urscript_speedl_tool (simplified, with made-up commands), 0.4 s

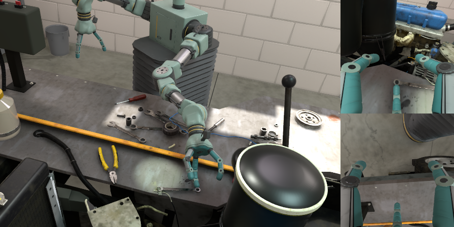R -349 675 1380, 0 100 0, 65 0 -76, 142, tips 0 -82 147, 71 41 147, -71 41 147. L 168 748 662, 10 39 -92, -78 -55 -31, 96, tips 0 53 146, 46 -27 147, -53 -33 145. Camera 796, 5 60 80, 100 -9 0

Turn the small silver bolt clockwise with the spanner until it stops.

right: speedl(in_tool([-0.003, 0.003, 0.001, 0.00, 0.00, 0.00]), a=5)
right: rq_move(0)
right: set_thumb([0.000, 0.000, 0.000])
right: set_index([0.000, 0.000, 0.000])
right: set_middle([0.000, 0.000, 0.000])
left: speedl(in_tool([-0.014, -0.014, -0.033, 0.12, -0.22, 0.00]), a=5)
left: rq_move(116)
left: set_thumb([0.000, 0.005, 0.000])
left: set_index([0.004, -0.002, 0.000])
left: set_middle([0.006, 0.009, -0.004])
